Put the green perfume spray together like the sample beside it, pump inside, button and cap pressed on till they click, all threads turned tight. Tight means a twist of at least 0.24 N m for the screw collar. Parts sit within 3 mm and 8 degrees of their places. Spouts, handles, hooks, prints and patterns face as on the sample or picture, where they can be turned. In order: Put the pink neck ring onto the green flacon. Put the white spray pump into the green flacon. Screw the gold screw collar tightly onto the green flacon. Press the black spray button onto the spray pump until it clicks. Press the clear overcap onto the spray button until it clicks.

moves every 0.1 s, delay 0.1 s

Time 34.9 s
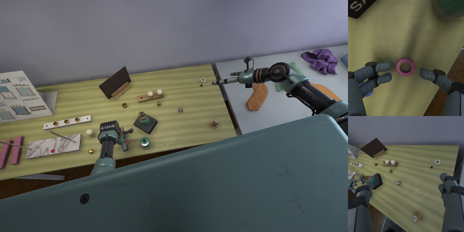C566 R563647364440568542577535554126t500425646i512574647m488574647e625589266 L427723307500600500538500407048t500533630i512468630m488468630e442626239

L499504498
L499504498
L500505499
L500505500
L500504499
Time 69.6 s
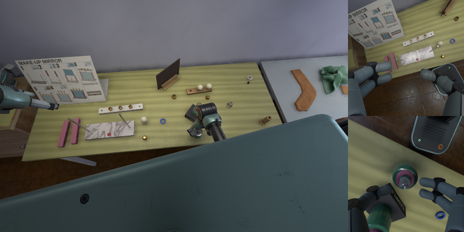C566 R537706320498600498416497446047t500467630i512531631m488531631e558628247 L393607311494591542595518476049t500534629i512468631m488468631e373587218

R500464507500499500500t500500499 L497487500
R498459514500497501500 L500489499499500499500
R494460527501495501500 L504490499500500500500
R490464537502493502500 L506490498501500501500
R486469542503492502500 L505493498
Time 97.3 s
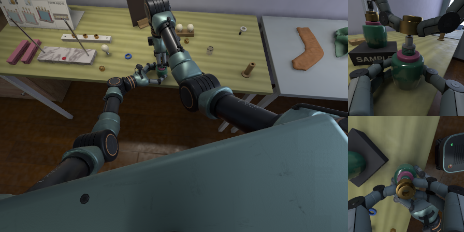C566 R486633380498600500513501401025t500477630i512519631m488519631e520592308 L485650380581519556557500418050t500536645i512469647m488469646e445611272

R494489499
R495495498
hold
hold
hold
R504506500498500498500
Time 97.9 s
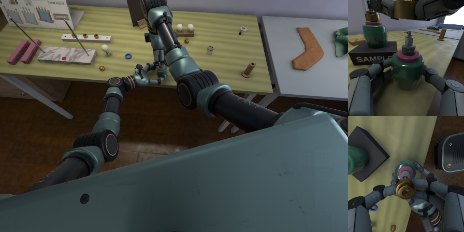C566 R484630379499600500513500401025t500477630i512519631m488519631e519590309 L485650379581519556557500418050t500536645i512469647m488469646e445611272

R507514500496500497500
R505516500
R502514499
R501507498500500500500
hold
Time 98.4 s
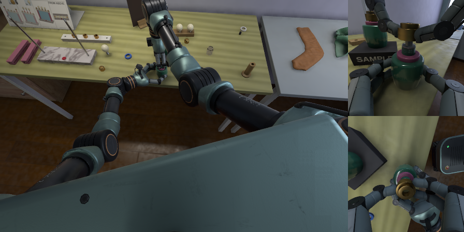C566 R486637380501600496513496401025t500477630i512519631m488519631e520589310 L485650379581519556557500418050t500536645i512469647m488469646e445611272

hold
hold
R500500499
R500502499
R501503499
R501503499
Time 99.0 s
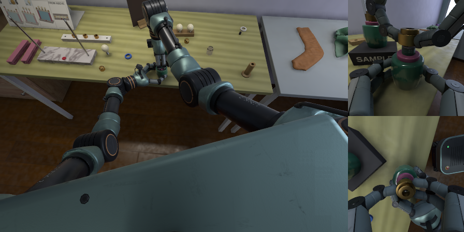C566 R486638380502600496513496401025t500477630i512519631m488519631e520589310 L485650379581519556557500418050t500536645i512469647m488469646e445611272

R500503499
R500503498
R501503498
R501503498
R501502499
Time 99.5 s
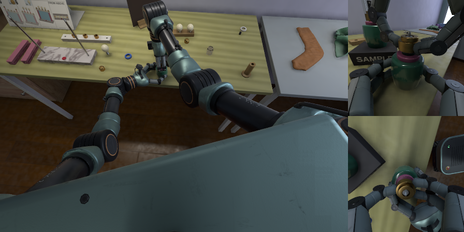C566 R486640380501600496513496401025t500477630i512519631m488519631e520589310 L485650379581519556557500418050t500536645i512469647m488469646e445611272

R501499499
hold
hold
hold
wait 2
R500499499500502500500
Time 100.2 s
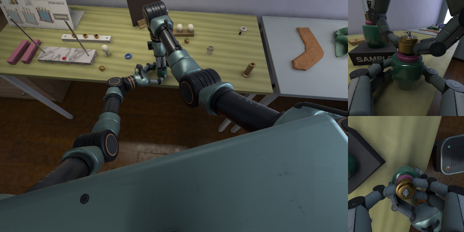C566 R486640380501600496513496401025t500477630i512519631m488519631e520589310 L485650380581519556557500418050t500536645i512469647m488469646e445611272

R500499499500512500500
R500500498500523500500
R501500498500532500500
R501500498500537500500
R500500499500539500500
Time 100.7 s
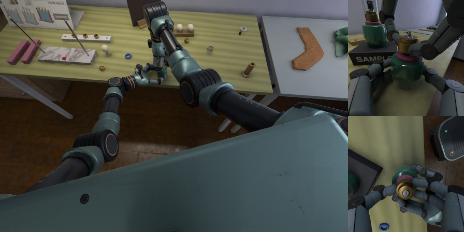C566 R486640380500600496475496403025t500477630i512519631m488519631e521590310 L485650380581519556557500418050t500536645i512469647m488469646e445611273

R500501499500539500500
R500500499500540500500
R500500499500539500500
R500500499500540500500
R500500499500540500500
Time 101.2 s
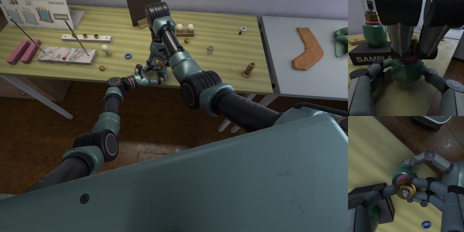C566 R486641380497600497413496451025t500477630i512519631m488519631e521591310 L485650380581519556557500418050t500536645i512468647m488469646e445610273

R500500499500540500500
R500500499500539500500
R500500499500540500500
R500500499500539500500
R500501499500539500500
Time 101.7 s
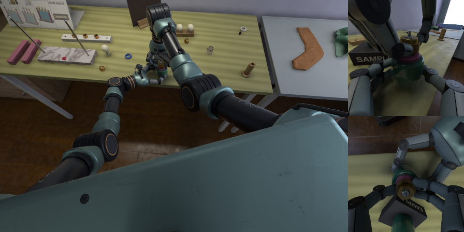C566 R486641380496600500403496524025t500477630i512519631m488519631e521593308 L485650380581519556557500418050t500536645i512468647m488469646e445610273

R500501499500539500500
R500500499500539500500
R500500499500540500500
R500501499500539500500
R500501499500539500500
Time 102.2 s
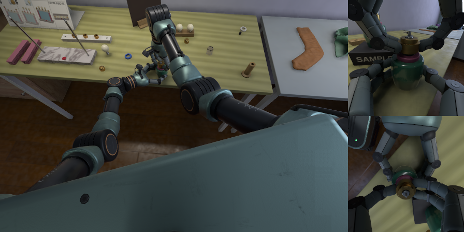C566 R486641380496600503439496579025t500477630i512519631m488519630e521594307 L485650380581519556557500418050t500536645i512468647m488469646e445610273

R501500499500539500500
R501501499500540500500
R500501499499540500500
R500501499499539500500
R501501499500539499500
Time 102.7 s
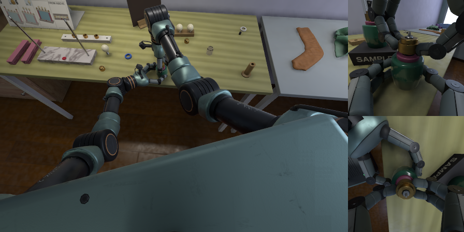C566 R486641380499600504509496600025t500477630i512519631m488519630e520594307 L485650380581519556557500418050t500536645i512468647m488469646e445610273

R501501499500539499500
R500501499500540500500
R501500499500540500500
R501500499500540500500
R501500499500539500500
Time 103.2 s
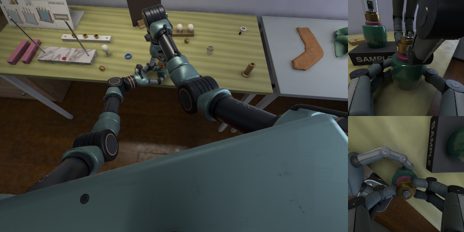C566 R486641380502600504573496568025t500477630i512519631m488519630e519593307 L485650380581519556557500418050t500536645i512468647m488469646e445610273

R501501499500540500500
R501501499500540500500
R501500498500540500500
R501500499500539500500
R501500499500539500500
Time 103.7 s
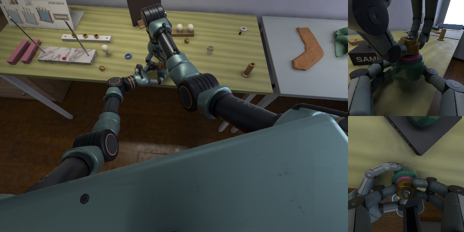C566 R486641380504600501600496493025t500477630i512519631m488519630e519591308 L485650380581519556557500418050t500536645i512468647m488469646e445610273

R501501498500540500500
R501500498500540500500
R501500499500533500500
R500500499500524500500
R500500499500516500500
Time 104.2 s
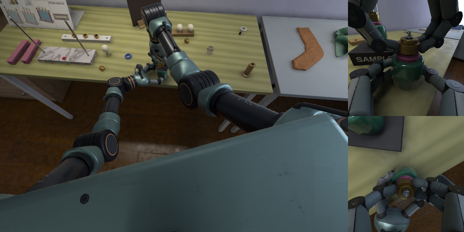C566 R486641380504600498576496435025t500477630i512519631m488519630e520590310 L485650380581519556557500418050t500536645i512468647m488469646e445610273

R501500499500508500500
R501500499500503500500
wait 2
Rt500508498i500492496m500492496
Rt500501500i500498500m500498500
Rt500499500i500501500m500501500
Rt500497500i500503500m500503500
Rt500496500i500504500m500504500
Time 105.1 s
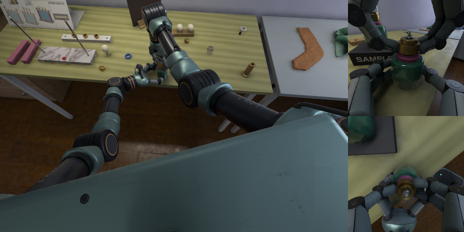C566 R486641380504600498570496429027t500476630i512520631m488520631e520589310 L485650380581519556557500418050t500536645i512469647m488469646e445610273

Rt500494500i500508500m500507500
hold
Rt500499500i500504500
hold
hold
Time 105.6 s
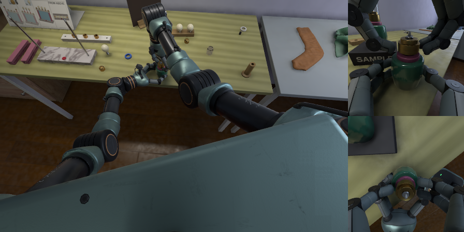C566 R486641380504600498571496429040t500470630i512527631m488527631e520590310 L485650379581519556557500418050t500536645i512469647m488469646e445611272

R500499499500495500500
R500499499500483500500
R500499499500470500500
R500499498500458500500
R500499498500450500500
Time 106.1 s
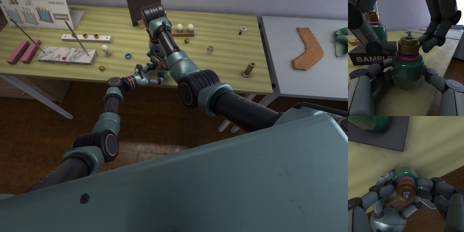C566 R486641380504600499589496455039t500471630i512527631m488528631e519590309 L485650379581519556557500418050t500536645i512469647m488469646e445611272

R500498499500447501500
R500499499500447501500
R501499499500446500500
R500499499500447500500
R500499499500447500500
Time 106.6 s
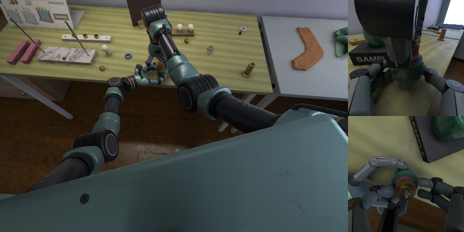C566 R486641380503600503586496550039t500471630i512527631m488528631e519592307 L485650379581519556557500418050t500536645i512469647m488469646e445611272

R500499499501446500500
R501499498500447500500
R500499498500446500500
R500499499500446500500
R500499499500446500500
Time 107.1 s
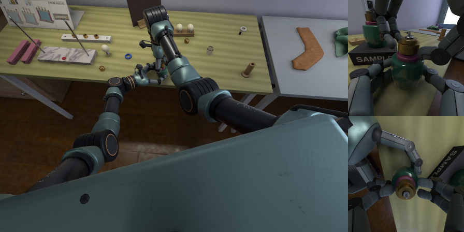C566 R486641380499600504504496600039t500471630i512527631m488528631e520594306 L485650380581519556557500418050t500536645i512469647m488469646e445611272

R501498499500447500500
R501499498500447500500
R500499498500447500500
R500499498500446500500
R501498498500447500500
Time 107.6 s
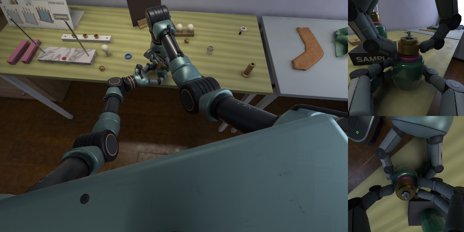C566 R486641380496600501412496548039t500471630i512527631m488528631e521594307 L485650380581519556557500418050t500536645i512469647m488469646e445611272

R501499498500447500500
R501499499500447500500
R501499499500446500500
R501499499500446500500
R501498499500446500500
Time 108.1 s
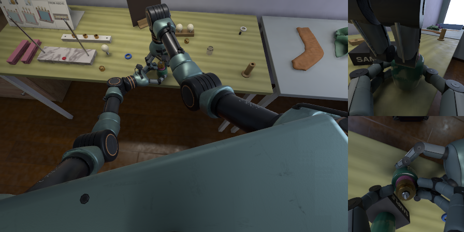C566 R486641380497600497412496452039t500471630i512527631m488528631e521591309 L485650379581519556557500418050t500536645i512469647m488469646e445611272

R501498499500446500500
R501499498500447500500
R500499498500447500500
R500499499500451500500
R501499499500464500500
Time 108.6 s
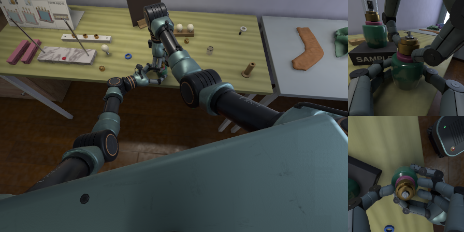C566 R486641380501600496490496401039t500471630i512527631m488528631e520589310 L485650379581519556557500418050t500536645i512469647m488469646e445611272

R501499499500477500500
R501499499500488500500
R500498499500494500500
hold
hold
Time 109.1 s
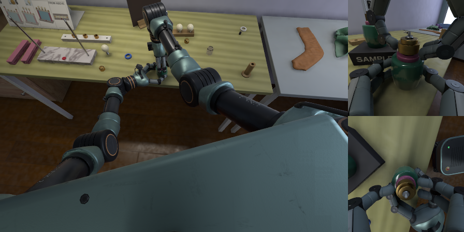C566 R486641380502600496514496401039t500471630i512527631m488528631e520589311 L485650379581519556557500418050t500536645i512469647m488469646e445611272

hold
Rt500507500i500495500m500495500
hold
Ri500495500m500495500
Rt500498500i500495500m500495500
Ri500495500m500495500
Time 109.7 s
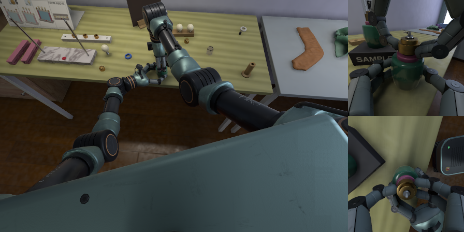C566 R486641380502600496514496401029t500476630i512522631m488522631e520589311 L485650379581519556557500418050t500536645i512469647m488469646e445611272

Ri500495500m500495500
Rt500502498i500499499m500499499
Rt500508496i500496497m500496497
R501499499t500513494i500492495m500492495
R501499499t500514494i500490495m500490495
Rt500514494i500489495m500489495
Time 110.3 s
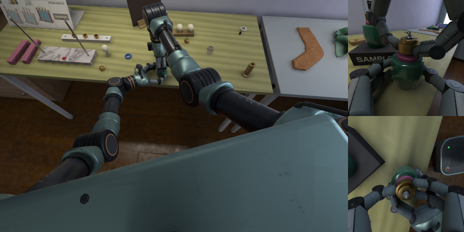C566 R486641380502600496514496401025t500477628i512519630m488519630e520589310 L485650379581519556557500418050t500536645i512469647m488469646e445611272

hold
Rm500488495
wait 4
R501498498
hold
R500498498
R500498498
hold
hold
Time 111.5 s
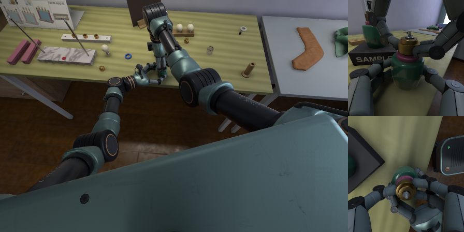C566 R486641380502600496514496401024t500477629i512518630m488519630e520589310 L485650379581519556557500418050t500536645i512469647m488469646e445611272

R501498498500510500500
R501498498500523500500
R500498498500537500500
R500498498500547500500
R500498498501552500500
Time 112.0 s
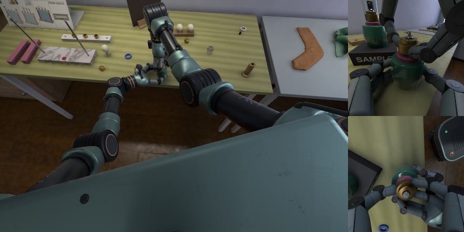C566 R486641379500600496465496407024t500477629i512518630m488519630e521590310 L485650379581519556557500418050t500536645i512469647m488469646e445611272

R500498498500554500500
R500498498500555500500
R500499499500555500500
R500499499500553500500
R500498499500553500500
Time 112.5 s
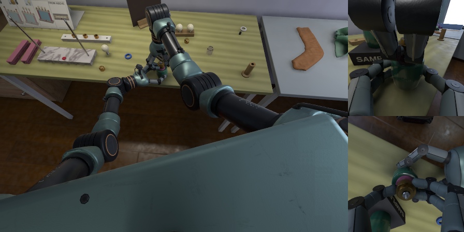C566 R486642380497600497404496471024t500477629i512518630m488519630e521592309 L484650379581519556557500418050t500536645i512469647m488469646e445611272

R500498499500553500500
R500498499500553500500
R500498499500554500500
R500498499501554500500
R500498499501554500500
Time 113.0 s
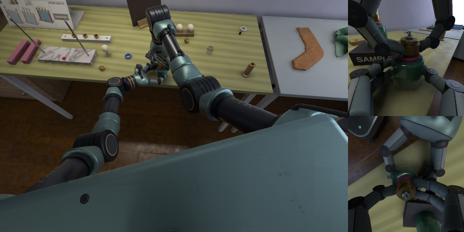C566 R486642380497600502431496572024t500477629i512518630m488519630e521594307 L484650379581519556557500418050t500536645i512469647m488469646e445611272

R500498499500553500500
R500499499500554500500
R501499499500555500500
R501498499500554500500
R501498499500553500500
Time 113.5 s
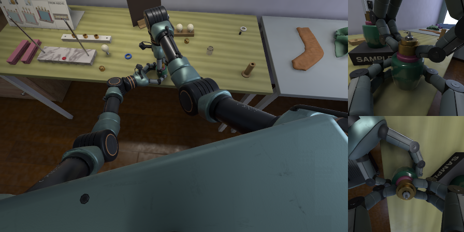C566 R486642380499600504513496599024t500477629i512518630m488519630e520594306 L485650379581519556557500418050t500536645i512469647m488469646e445611272

R501498499500554500500
R501498499500554500500
R501498499501551500500
R501499499501547500500
R501499499500537500500
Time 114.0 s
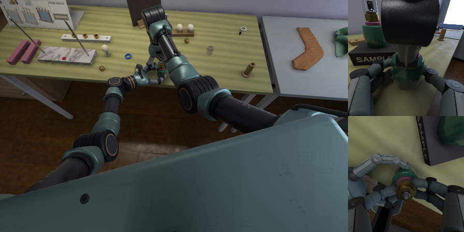C566 R486642380503600503593496537024t500477629i512518630m488519630e519592307 L485650379581519556557500418050t500536645i512469647m488469646e445611272

R501498499500529500500
R501498498500525500500
R501498498500523500500
R501498499500523500500
R501498499500523500500
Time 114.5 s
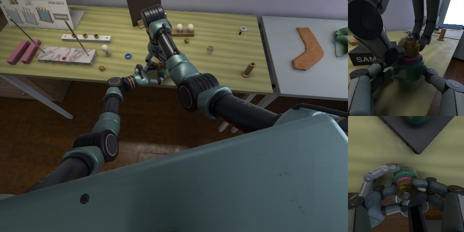C566 R486642380504600501600496494024t500477629i512518630m488519630e519591308 L485650379581519556557500418050t500536645i512469647m488469646e445611272

R501498498500523500500
R501498498500523500500
R501498498500523500500
R500498498500523500500
R500499498500522500500
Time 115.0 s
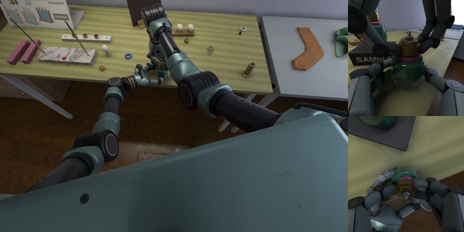C566 R486642380504600499586496449024t500477629i512518630m488519630e520590309 L485650379581519556557500418050t500536645i512469647m488469646e445611272

R501498498500521500500
R501498498500515500500
R501498499500508500500
hold
hold
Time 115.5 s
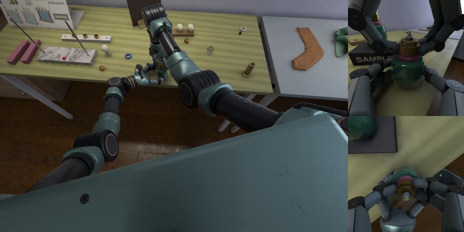C566 R486642380503600498572496430024t500477629i512518630m488519630e520590309 L485650379581519556557500418050t500536645i512469647m488469646e445611272

Rt500511495i500491496m500489495
Rt500505498i500496498m500495498
Rt500499500i500501500m500501500
Rt500498500i500502500m500502500
Rt500497500i500503500m500503500
Rt500497500i500504500m500504500
Rt500495500i500507500m500506500
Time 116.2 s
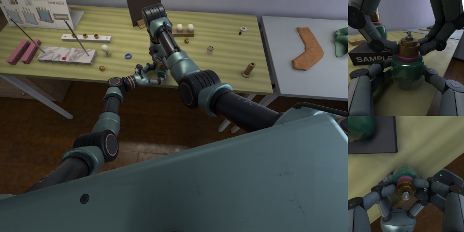C566 R486642380503600498572496430030t500474629i512520630m488521631e520590310 L485650379581519556557500418050t500536645i512469647m488469646e445611272

Rt500497500
Rt500499500
Rt500501500
hold
R500499498500490500500
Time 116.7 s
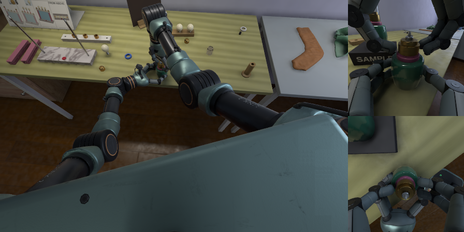C566 R486642380503600498572496430039t500471629i512527631m488527631e520590310 L485650380581519556557500418050t500536645i512469647m488469646e445611272

R500499499500477500500
R500499499501464500500
R500499499501453500500
R500499499500448500500
R501499499500446500500
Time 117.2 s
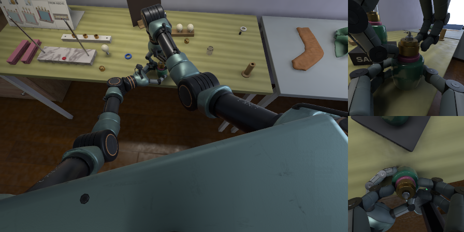C566 R486642380504600501599496484039t500471629i512527631m488527631e519591308 L485650380581519556557500418050t500536645i512469647m488469646e445611272

R501499499500447500500
R500499499500447500500
R500499499500447500500
R500499498500446500500
R500499498500447500500
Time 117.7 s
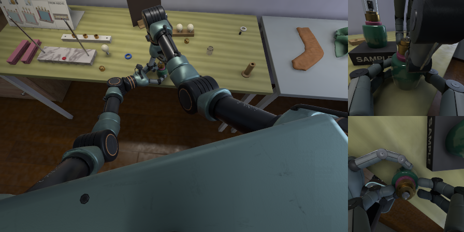C566 R486642380502600503567496574039t500471629i512527631m488527631e519593307 L485650379581519556557500418050t500536645i512469647m488469646e445611272

R500499499500446500500
R500499499500447500500
R500499499500447501500
R501498498500446501500
R501499498500446500500
